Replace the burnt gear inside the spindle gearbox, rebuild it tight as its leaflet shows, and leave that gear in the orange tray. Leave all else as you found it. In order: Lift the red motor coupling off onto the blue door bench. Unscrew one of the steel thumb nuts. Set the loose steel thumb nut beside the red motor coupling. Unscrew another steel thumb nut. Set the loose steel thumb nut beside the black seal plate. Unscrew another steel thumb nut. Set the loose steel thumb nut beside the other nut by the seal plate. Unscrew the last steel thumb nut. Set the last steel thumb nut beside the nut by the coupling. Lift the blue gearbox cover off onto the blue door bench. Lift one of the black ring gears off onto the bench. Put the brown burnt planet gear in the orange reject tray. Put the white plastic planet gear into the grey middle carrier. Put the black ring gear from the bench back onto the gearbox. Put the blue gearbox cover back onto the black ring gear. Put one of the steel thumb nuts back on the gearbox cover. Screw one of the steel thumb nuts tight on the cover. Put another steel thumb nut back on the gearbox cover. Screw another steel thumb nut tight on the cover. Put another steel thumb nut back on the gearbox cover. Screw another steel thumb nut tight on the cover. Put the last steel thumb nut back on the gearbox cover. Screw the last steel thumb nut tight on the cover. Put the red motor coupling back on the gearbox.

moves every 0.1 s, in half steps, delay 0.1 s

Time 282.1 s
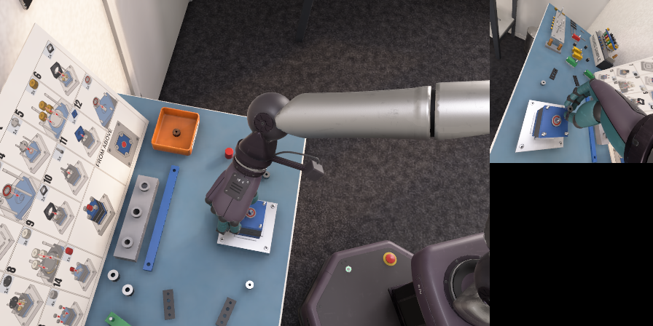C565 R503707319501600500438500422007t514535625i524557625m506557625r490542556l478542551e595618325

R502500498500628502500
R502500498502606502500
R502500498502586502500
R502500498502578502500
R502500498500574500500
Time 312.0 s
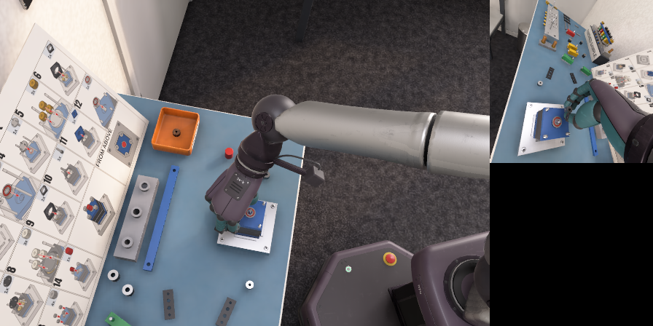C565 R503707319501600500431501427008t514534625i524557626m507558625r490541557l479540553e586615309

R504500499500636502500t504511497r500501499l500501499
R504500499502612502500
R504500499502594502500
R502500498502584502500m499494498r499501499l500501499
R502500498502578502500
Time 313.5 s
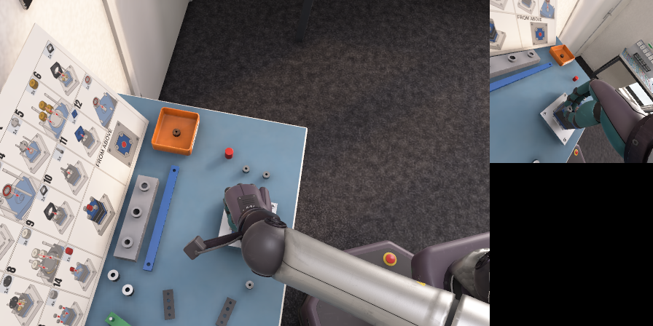C565 R503707318499600499492501600007t515536625i524557625m506558625r490543556l478542551e583623251

R502498500500656498500
R500500500498656498500
R502500500498656498500
R502500500499638496500
R502500500499594496500
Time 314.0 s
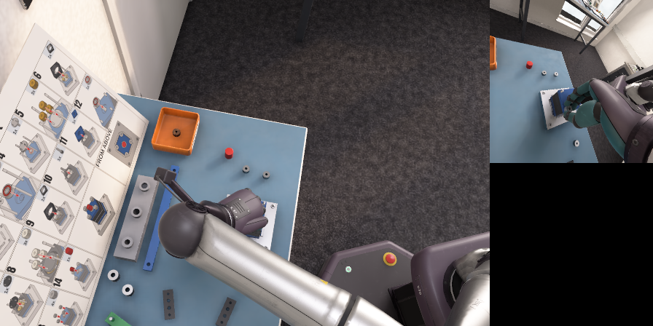C565 R502707318498600501585501552007t515536625i524558625m506557625r490543556l478542551e557644252

R502498500498552498500t501505498i499497499m500498499
R504498501498522500500t500501500i500499500m500499500
R504492501498510500500t500498500i500502500m500502500
R502480498t500497500i500504500m500504500
R502472500500484500500t500497500i500505500m500505500
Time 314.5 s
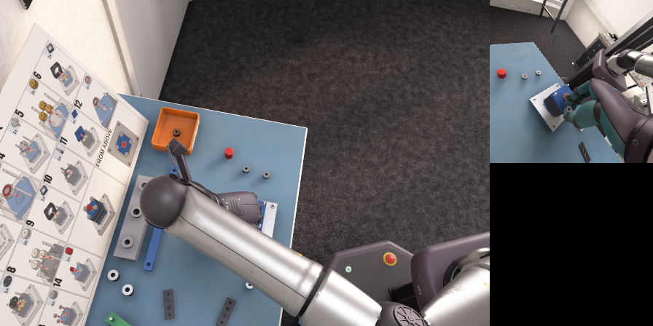C565 R503706318500600500598500522010t515533625i524559625m506558625r490543556l478542551e550650261

R502478500500438500500m500503500
R502488500500392500500t500498500r500500503l501498502e566454425
R502494498500360500500r500499503l500499503e595436413
R502496500500346500500r500498507l501498506
R504496501502342498500r500499504l500499504
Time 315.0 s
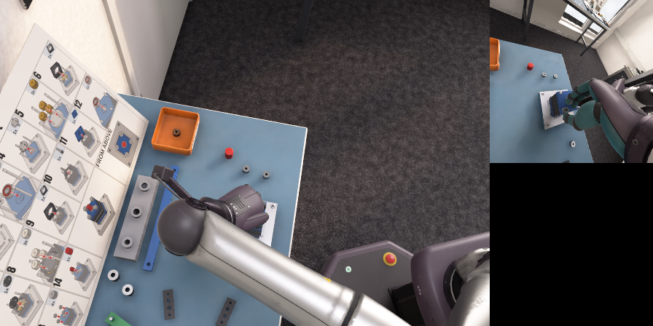C565 R502703318499600499570501571017t515530625i524563626m506562625r490542558l478541553e558643252

R502498500502342498500t500501500m500501500
R502500500502342500500r500500502l500500502
R502502498502344500500
R502502498502348502500r500500502
R502504498502358502500r500500502l501500501
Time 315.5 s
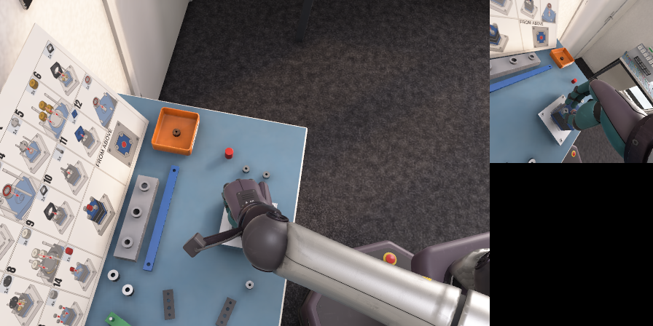C565 R503703319501600499468502595017t515531625i524563626m506563625r490541563l478540558e584621252

R502500500501378504500r500500502l501500501
R502496500501398504500
R500492500501412504500r500499501l500499501
R502494500501418504500
R502494502501420504500
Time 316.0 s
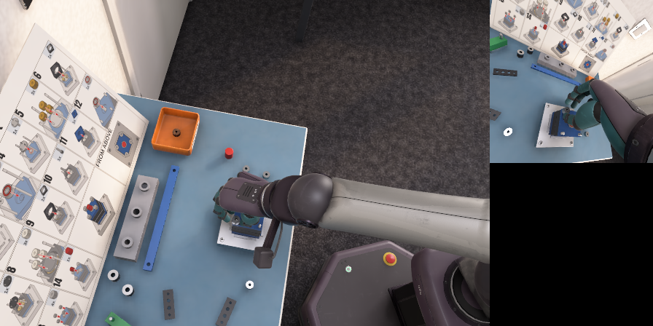C565 R503704318502600499410502543017t515531625i524563626m506563625r490540566l478539559e599608279

R502494502500420502500
R500494502500420502500
R500496500498414502500
R500498500497396504500
R500496500497374504500
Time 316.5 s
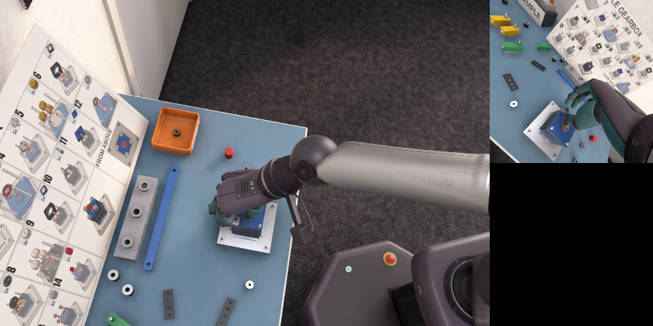C565 R503703318502600501401502486017t515531625i524563626m506563625r490540566l478539560e599608292

R500496502497356504500
R500498502498348502500
R502498502496344499500e397564575
R504500503496342499500
R504500503498342498500
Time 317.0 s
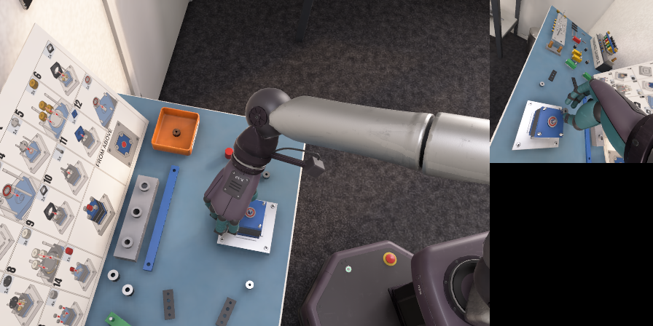C565 R502703318499600501460501408017t515531625i524563626m506563625r490540566l478539560e585615307

R504500503498344498500
R504500503498344498500
R504502501498352498500
R502512500501392496500
R502522500
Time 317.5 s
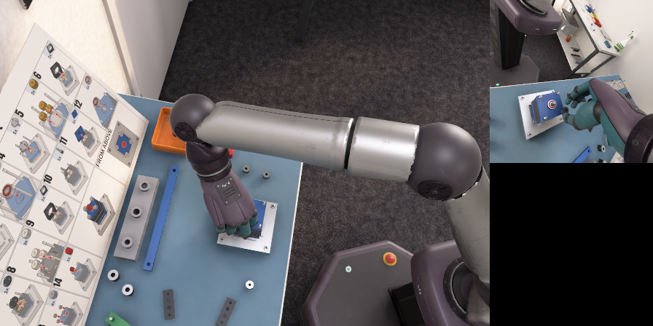C565 R502703319498600499562500422017t515531625i524563626m506563625r490540566l478539560e566630314

R504522501
hold
R502506498500498500500
hold
hold
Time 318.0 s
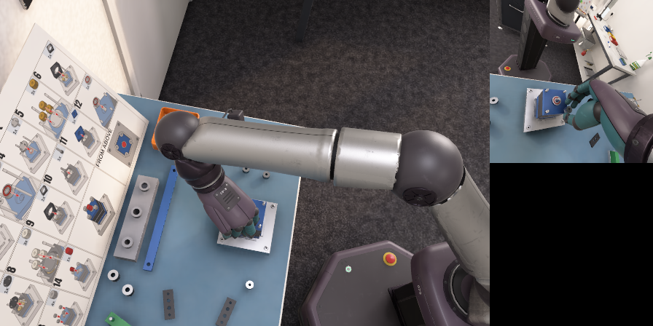C565 R503706319500600500575500433017t515531625i524563626m506563625r490540566l478539560e562634314

hold
Rt500506500i500494500m500496500
hold
Rt500506500i499494500m500496501
Rt500501499i499494499m500495500
Ri499499499m500495500
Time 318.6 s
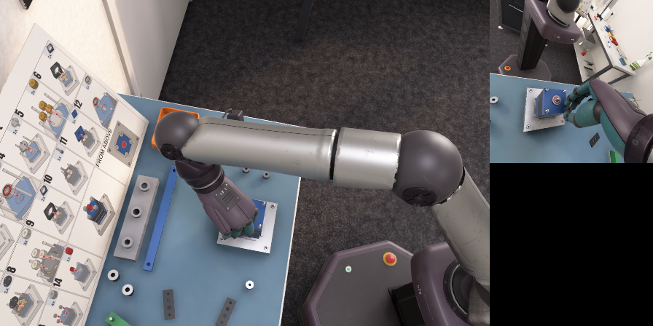C565 R502707319500600500575500433009t515534625i524558626m506558626r490540566l478539560e562634314

Rt500503499i500498499m500499499
Rt501510498i499497499m500499499
Rt501514497i499494499m500497498r500500497l501501497
R502498500500526500500t501511497i499495499
R504500499500570500500i499494498r500500497e526476505
R504500499500612500500r500500497l501500498
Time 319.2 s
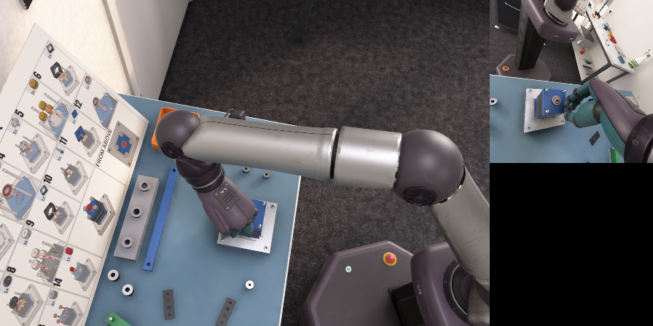C565 R502707319500600500570500428007t514535625i524557626m506558625r490540563l479540557e562634314

R504500499500636500500i499495498l500500498
R504500501500646500500t502511497r500500497l500500498
R504498501498650502500t503512496m500496498r500501497l500501498
R504498499500650502500t503514496i499495498l501501498
R504498499500650502500t503513496r500501498l501501498
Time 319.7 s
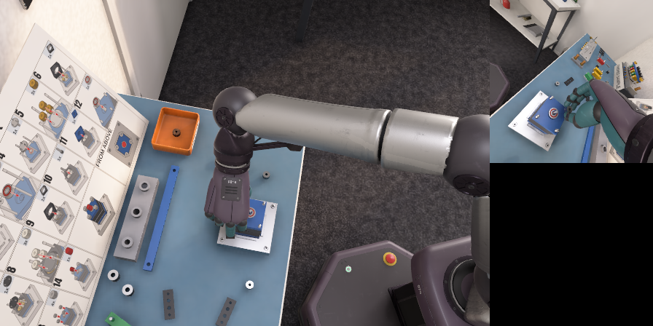C565 R503707319500600500482500402007t514535625i524557625m506557625r490540559l478540554e575622313

R504500499500650502500r500501498l500501498
R504500499500650502500m500495498
R504498499500640502500
R504498499500622502500t503513496r500501499l500501499
R504500499502606502500
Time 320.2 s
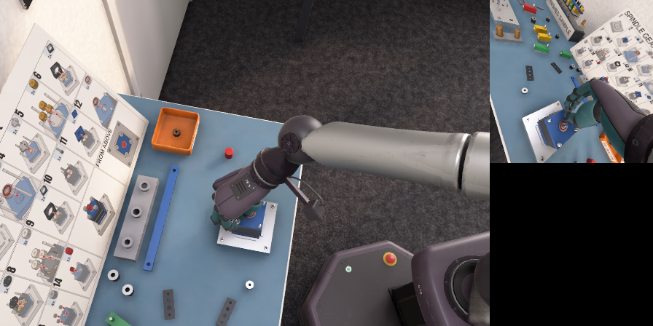C565 R503707319501600500406501465007t514536625i525556625m507558625r490541557l478541552e593610300

R502500498502594500500
R503500496502586500500
R500500498502578500500
R500500498502576502500t505511497i498493498m499493497r499501499e490506415
R500500498502576500500
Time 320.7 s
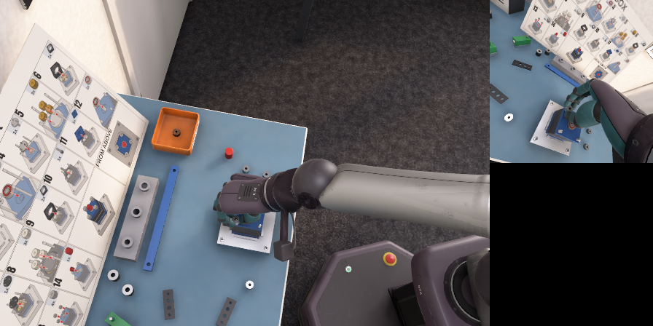C565 R503707318501600499404501529007t513536624i525557625m507559626r490542556l478542551e599607287

R500500498502580500500
R500500500502584500500
R500498500504590501500
R502498500504608499500e431582346
R502498500502622498500t506513496
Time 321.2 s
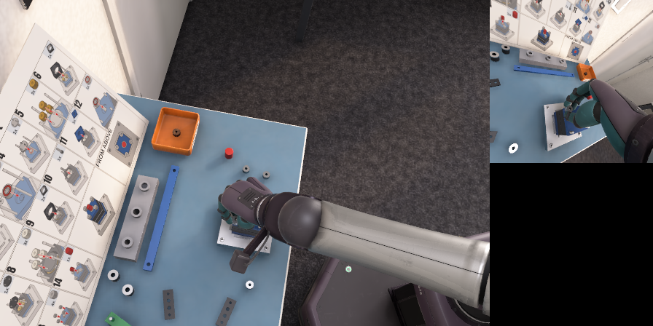C565 R503707318500600498436501577007t514536625i525556626m506558625r489543556l478542551e593612265

R502496500504598499500
R502496498504558499500
hold
hold
R502498500500502500500
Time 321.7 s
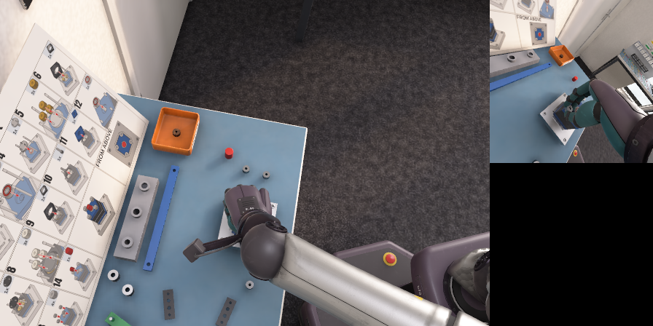C565 R503707318500600500482500598006t514536625i525556626m506559626r489543556l478542551e581626246

hold
hold
Rt503506499i499497499m500496499
Rt500501500i500499500m500499500
Rt500498500i500502500m500502500
Rt500496500i500504500m500504500
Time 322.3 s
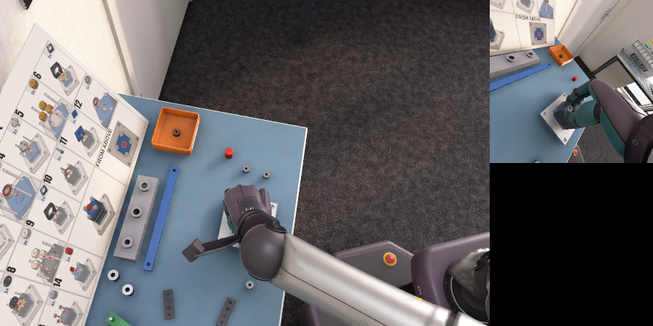C565 R503707318500600500482500598007t514536625i525557626m506560626r489543556l478542551e581627245

Rt501495499i500506499m500505499r500499502l500499501
Ri499506499r500498504l500498503
Ri498504499m500500499l501498506
Ri499501500r500499506l501499503
R502490502m500498500l501498503
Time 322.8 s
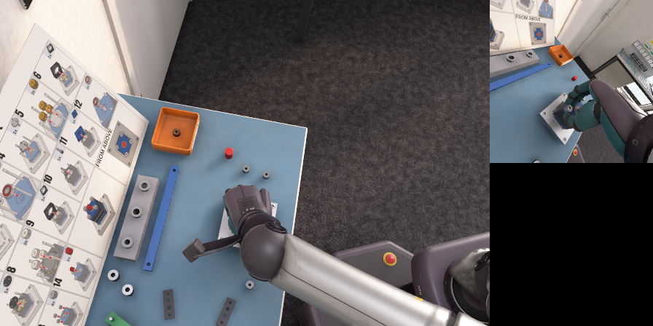C565 R503707318500600500482500598018t515531624i524564625m506564625r490541560l478540555e581627245

R502474502r500500504l501499503
R507464514498484500500i500499500r500499503
R519470536498450500500r500500502
R531482559498422500500r500500502l500500501
R537494569500410500500l500500501
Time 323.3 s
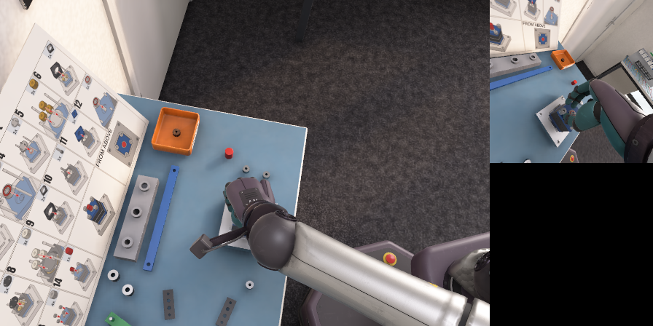C565 R504702321501600500468501595017t515531624i524563625m506563625r490540565l479539559e585623249

R536498566500408502500
R533498558502416502500e569444636
R529496551502426502500e555464613
R528496546502434502500e541478590
R526496546502436502500e530488577
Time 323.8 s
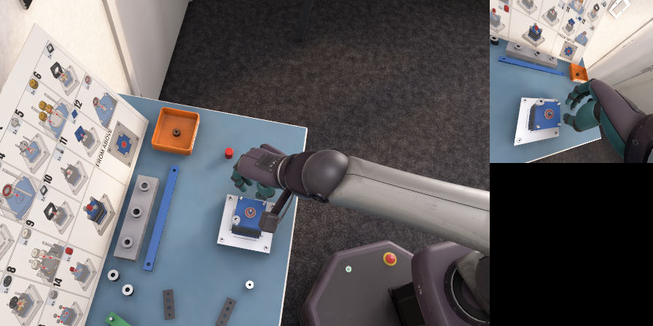C565 R511702333501600499420501560017t515531624i524563625m506563625r490540566l479539559e599608276

R526496546500436502500
R527496548500432502500
R527496548500430502500
R528502554500422502500
R532516563500410502500
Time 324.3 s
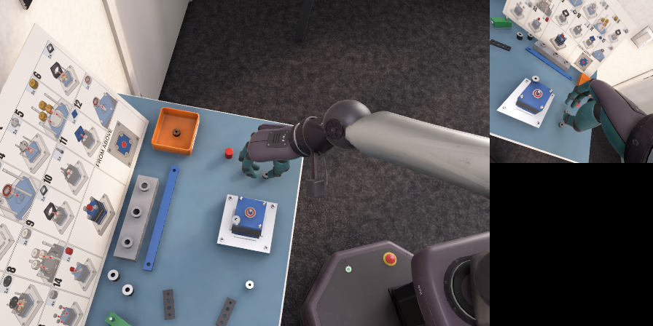C565 R516702342501600500402501518017t515531624i524563625m506563625r490540566l479539559e602607290

R533542562500412502500
R524574545499436504500
R513596525
R506596509500486502500
R504578501
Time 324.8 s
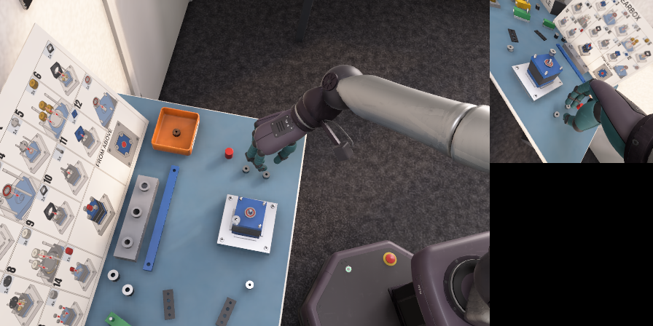C565 R520714352500600500404500473017t515531624i524563625m506563625r490540566l479539559e591612304

R504546501
hold
hold
hold
R502500498
hold
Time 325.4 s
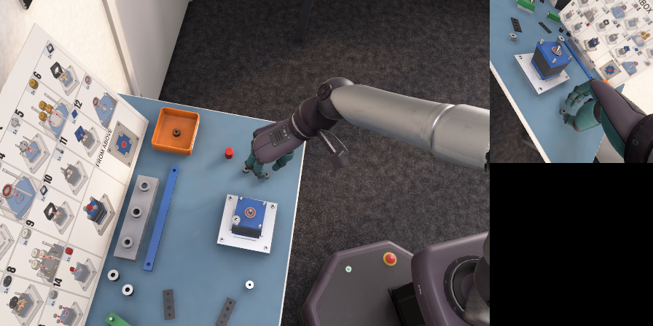C565 R521722352500600500404500471017t515531624i524563625m506563625r490540566l479539559e586615309

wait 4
R500510500
R498520500
R498530500
R500530500
R500526500
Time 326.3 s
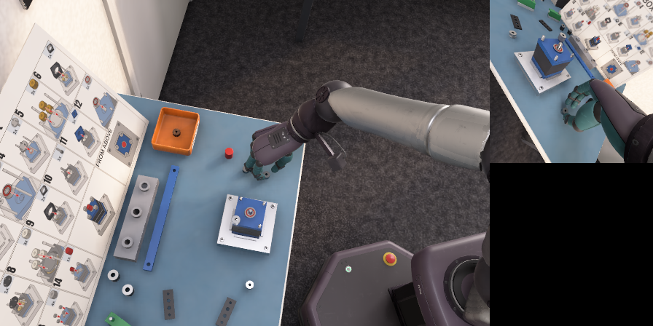C565 R520725352500600500404500471017t515531624i524563625m506563625r490540566l479539559e585616310

R500522500
hold
hold
hold
Rt500504500i500496500m500495500
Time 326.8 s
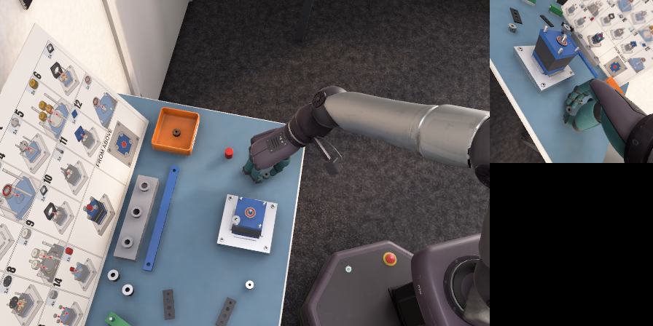C565 R520729352500600500404500471017t515531624i524563625m506563625r490540566l479539559e583617312

hold
Ri500496500m500495500
Rt500503500i500496500m500495500
Rt500498500i500496500m500495500
Ri500497500m500500499
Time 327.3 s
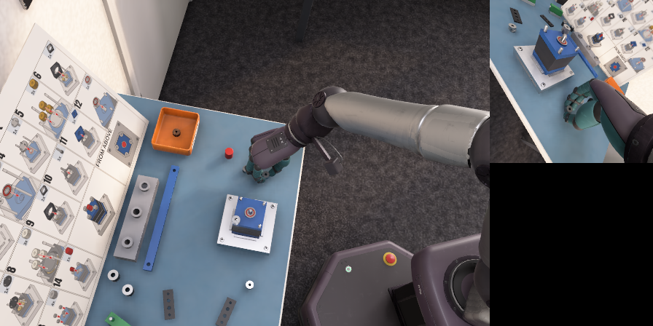C565 R520729352500600500404500471009t515533624i524558625m506557626r490540566l479539559e583617312

Rt501505499i499500500m500499499r500500499
Rt501509498i499500499m500499498r500500497l501500497
Rt501508498i499501499m500498499
R502500498t500504499i500498499m500497499r500500497
Rr500500497l500501498
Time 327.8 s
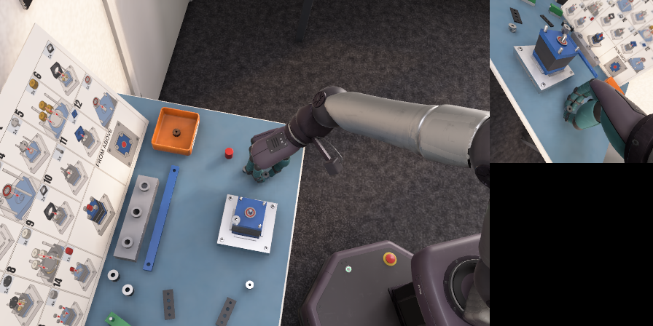C565 R520729352500600500404500471008t515535624i523559625m506557625r490540563l479539557e583617312

hold
Rr500501498
hold
hold
R502464500t500505499r500501499l500500499
R502426500e525478464
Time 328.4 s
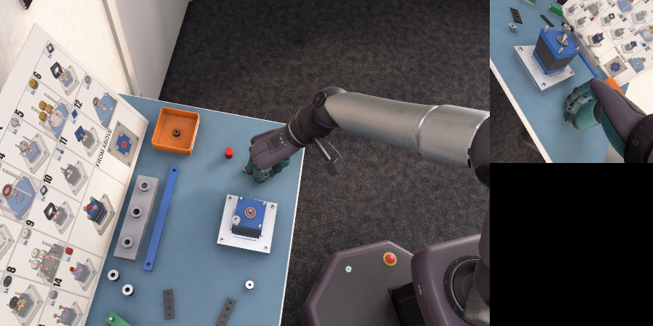C565 R520729352500600500404500471008t515534624i524558625m506556625r490541561l479540555e583617312

R502388500
R503374496500494500500r500500499
R501380486500468500500m500497499
R497400473500434500500t500506498m500496498l501501499
R496434460500400498500
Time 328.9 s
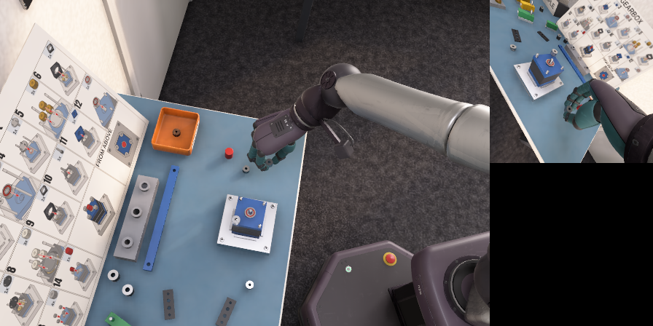C565 R520709351500600500406500467008t515534624i524558625m506556625r490542560l478540554e590612304

R493464452500378498500r500501499
R494486450500366500500l500500499
R492496447498362500500
R492500447498362500500
R492502445498362500500e430544515
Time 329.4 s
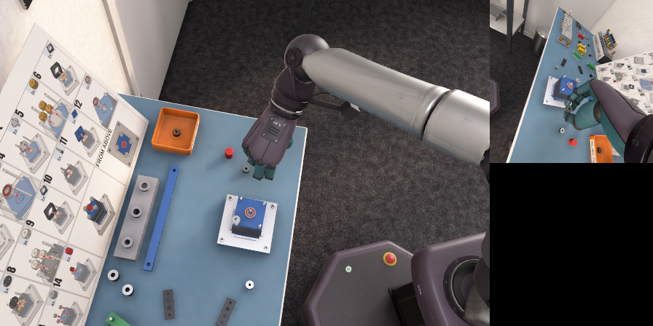C565 R519701342500600501459501409008t515534624i524558625m507556625r490542559l478541553e584617310

R492502445498362500500
R492502445498364498500
R494510450498376498500
R494518458498396498500
R498516471498430498500
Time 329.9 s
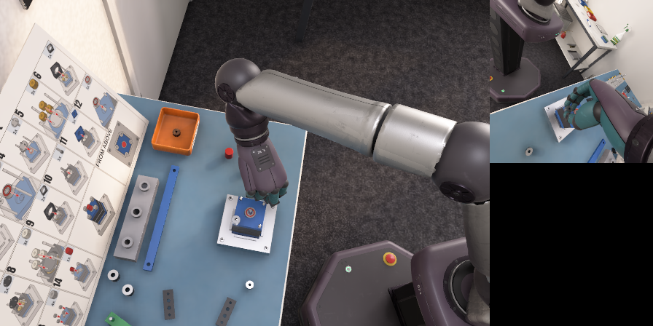C565 R517701332499600501551501414008t515534624i524558625m507556625r490542559l478541553e572624311

R499510485
hold
hold
hold
hold
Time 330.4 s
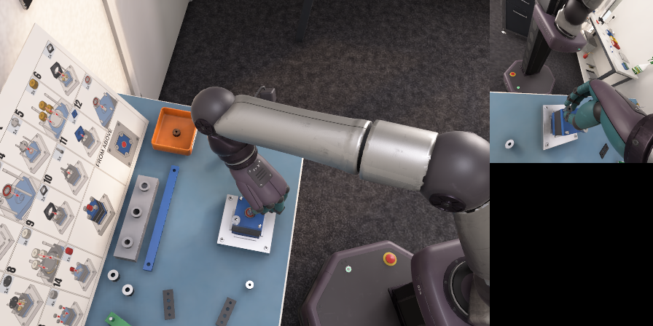C565 R516704328500600500575500433008t515534624i524558625m507556625r490542559l478541553e569626309

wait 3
R502498498
hold
R502500498
R503502496500500502500
R503504496
R502504498
R502506498
R502508500
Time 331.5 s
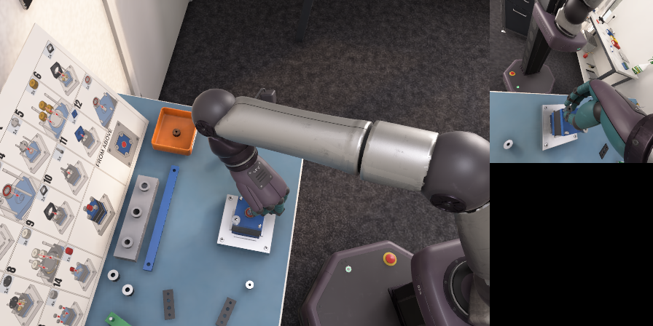C565 R516704328500600500574500433008t515534624i524558625m507556625r490542559l478541553e569626309

R502508500
Rt499506499
hold
hold
hold
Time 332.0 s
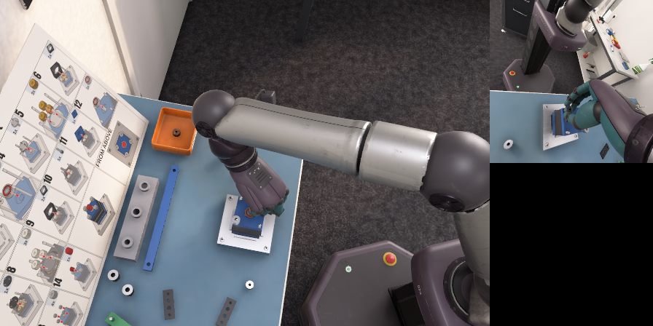C565 R516705328500600500574500433008t515533624i524557625m506555624r490542559l478541553e568626309

R504506499
R504508499500508500500t500509497r500500499
R504508499500548500500r500500498l500501499
R504506501500596500500i499498500
R504500503500632500500i499496499r500501498l500501499
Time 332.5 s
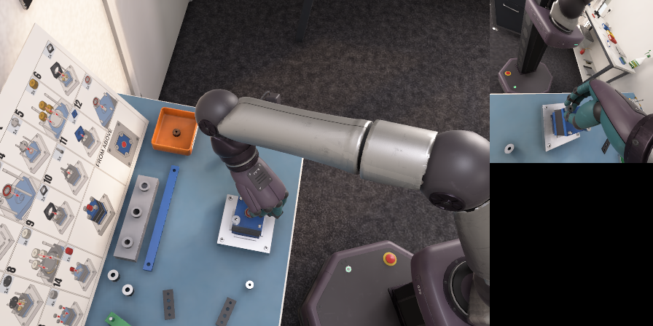C565 R516707328500600500565500424007t515535624i524558625m507556625r490542557l478541552e569626310

R502496502500650500500
R502496500498656500500
R502494500498658502500
R504494501500658502500
R504494501500658502500
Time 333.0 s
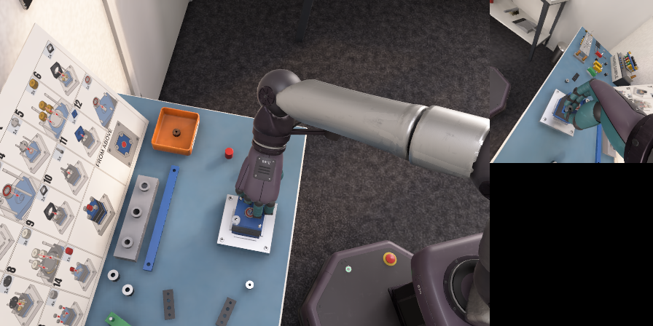C565 R516707328501600500467500406007t514534624i524558625m507556625r490543556l478542551e582617308

R504496499500656502500
R504496499500652502500
R504494499500632502500
R504494499502608502500
R504496499502590502500t503508498i499497499m499495498l500500499
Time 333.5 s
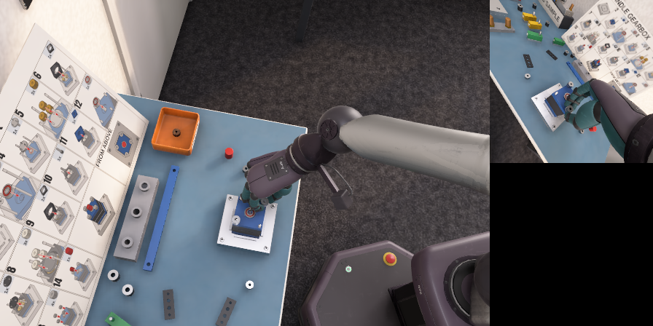C565 R517707328501600499402501481007t513535624i524557625m507556625r490543556l478542551e601607295

R502496498502582502500
R502496498502574502500
R500496498502568502500
R500496498502564500500
R500496498502562500500
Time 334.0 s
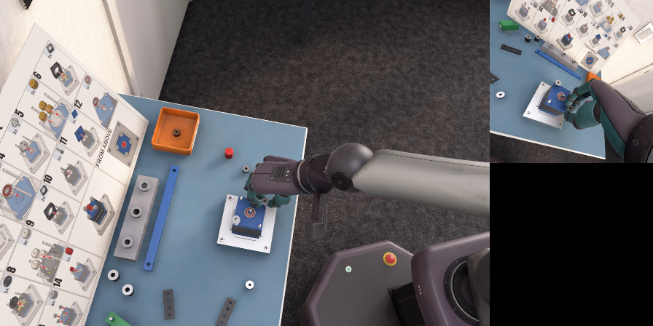C565 R517707328500600499407500536007t515535624i524559626m506556625r490543556l478542551e608606288

R500496500502564500500e479506441
R500498500502572500500
R500496500502582500500
R500494500502590500500
R500494500502608500500
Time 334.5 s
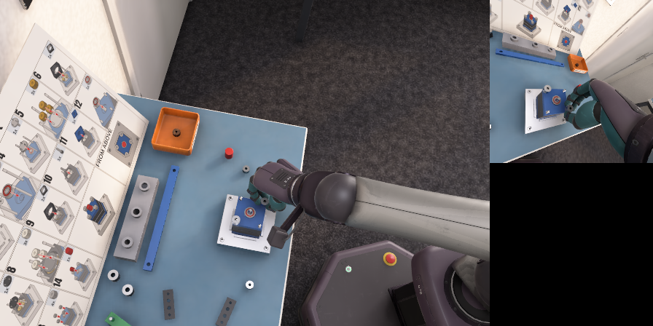C565 R517707328500600499435501576007t515535624i524559626m506556625r490543556l478542551e604607275

R500494500502628500500
R498494500502644498500
R498494500502652498500
R498496500500654498500
R500498500500654498500
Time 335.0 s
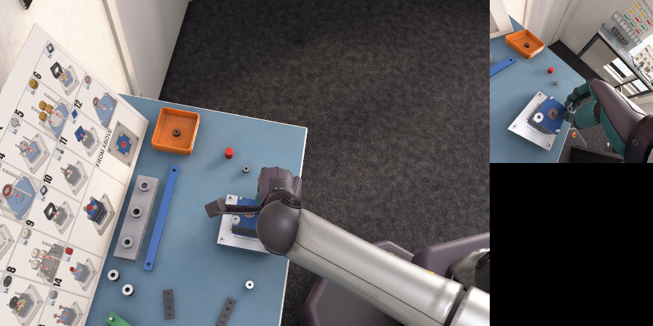C565 R517707328499600500523501597007t515535624i524558626m506556625r490543556l478542551e583622252

R500498500498656498500
R500498500498654498500
R500498502498622498500
R500498502498576498500t500506498m500497498
R502496500498536500500t500503499i500498499m500498499
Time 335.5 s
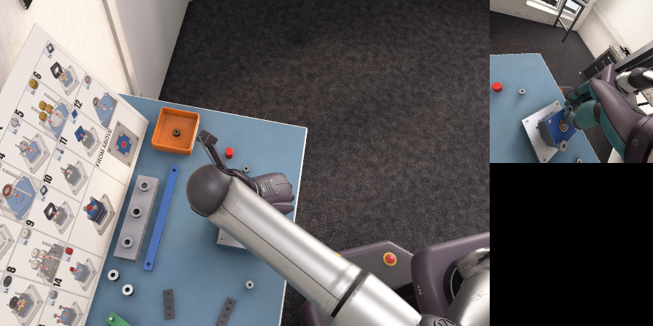C565 R516707328499600501595500532007t515535624i524558626m506556625r490543556l478542551e557641256

R502494500498516500500t500499500i500501500m500501500
R502484500t501497500i500503500m500502500
R502468500498502500500t501496500i500504500m500504500
R502468500500466500500
R502478502500416502500t500499500i500502500m500504500r500499501l500500501
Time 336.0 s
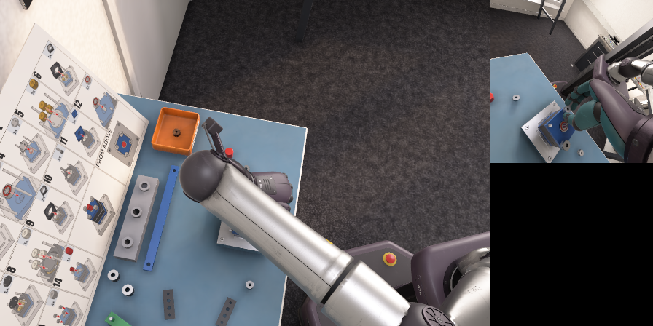C565 R516704327500600500598500522014t515532624i524562625m506559625r490543556l478542551e554643260

R502490500500374500500r500498503l501498504
R502494500500352500500l501497504e616422439
R502498500502344498500r500498506l500499504
R502498500502342498500r500500504l500500502
R502500500502342500500m501500500r500499503l500500502
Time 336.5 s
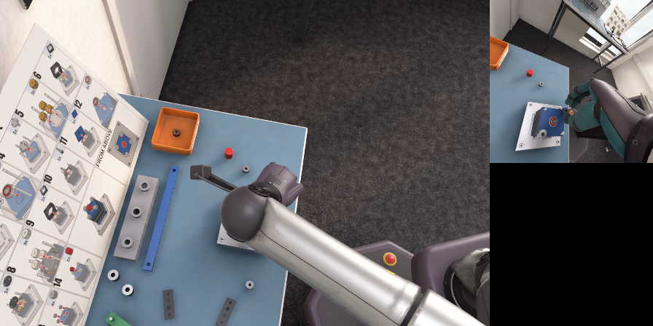C565 R516702328499600499545501589016t515531624i524563626m506562625r490541561l478540555e572630250

R502500498502342500500r500500502
R502502498502352500500r500500502l500500502
R500504498502366502500r500500502l501500502
R500504498502380502500r500500502
R500500498502398502500r500500502l501500502
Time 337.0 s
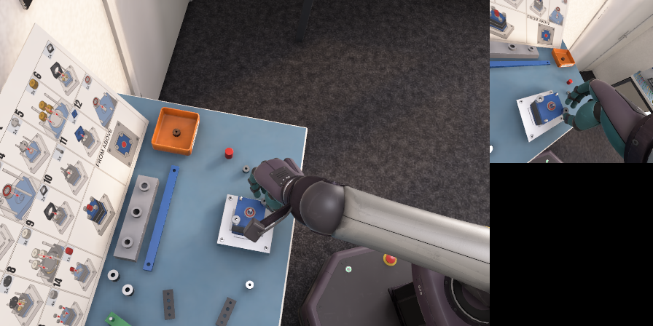C565 R516703328501600499446502584016t515531624i524563626m507562625r490540564l478539558e600610266

R502496500502414502500
R502494500502426502500
R502496502501432504500
R502496502500434502500
R502498502500432502500
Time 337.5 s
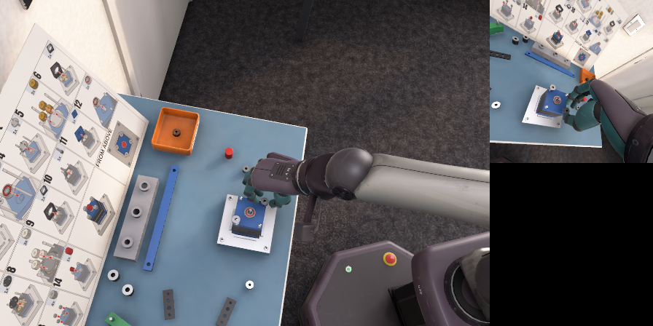C565 R517703327501600500408501540016t515531624i524563626m507562625r490541566l479540559e610605284

R500496502500426502500
R500496502499422504500
R500496500499416504500
R500498500500396502500
R500500500500372502500
